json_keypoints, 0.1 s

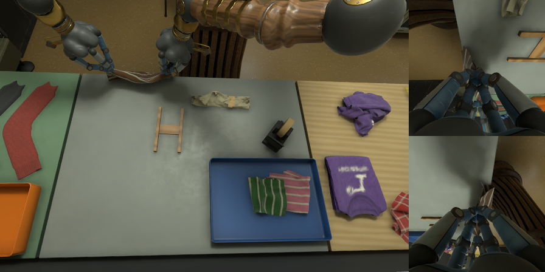R 268 -429 111, 1 35 -93, -70 67 25, 0, tips 0 -9 180, 11 1 182, 1 9 183, -9 0 183. L 268 -209 111, 0 -34 -94, 72 66 -24, 0, tips 0 9 181, 13 -1 182, 1 -7 183, -9 0 184. Base. Camera 824 -112 800, -37 7 -93, 1 100 7
{"right": {"points": [267.7, -471.7, 223.5, 275.4, -435.8, 108.8, 261.4, -422.5, 113.8], "thumb": [0.0, -9.2, 180.0], "index": [11.4, 0.9, 182.5], "middle": [0.5, 8.9, 183.2], "ring": [-8.9, -0.1, 183.1]}, "left": {"points": [268.3, -168.0, 223.6, 275.5, -202.3, 108.4, 261.2, -215.5, 113.2], "thumb": [0.0, 8.7, 181.0], "index": [12.6, -1.5, 181.7], "middle": [0.9, -7.5, 182.7], "ring": [-9.5, 0.0, 183.5]}, "base": [0.0, 0.0, 0.000]}

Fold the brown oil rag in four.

{"right": {"points": [281.5, -471.8, 210.1, 289.4, -436.3, 95.3, 275.4, -422.9, 100.2], "thumb": [0.0, 18.0, 161.7], "index": [-30.2, 0.1, 150.9], "middle": [0.2, -34.6, 152.2], "ring": [34.5, 0.1, 152.0]}, "left": {"points": [282.7, -168.3, 209.7, 289.9, -202.6, 94.5, 275.6, -215.7, 99.3], "thumb": [0.0, -20.5, 160.7], "index": [-29.2, -0.1, 150.8], "middle": [0.0, 36.5, 151.5], "ring": [36.3, -0.2, 151.8]}, "base": [-0.1, -0.2, 0.000]}
